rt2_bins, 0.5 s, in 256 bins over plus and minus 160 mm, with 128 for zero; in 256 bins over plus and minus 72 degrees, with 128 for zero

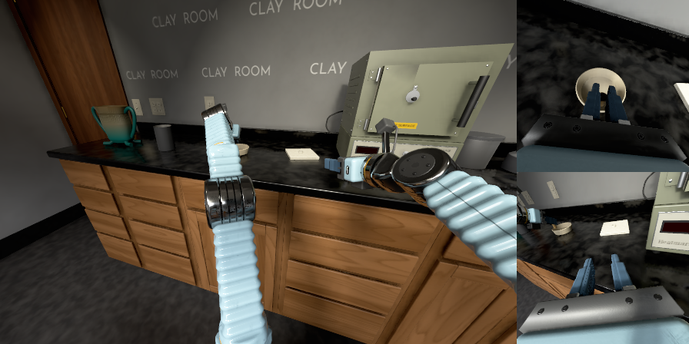R 415 374 996, 27 93 -26, 96 -28 0, 32. L 282 807 982, 50 68 -53, 81 -59 0, 15. Camera 16 84 1173, 43 80 -42, 88 -48 0

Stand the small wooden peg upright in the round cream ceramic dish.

0 128 128 128 128 128 128 169 142 147 119 128 128 121 254
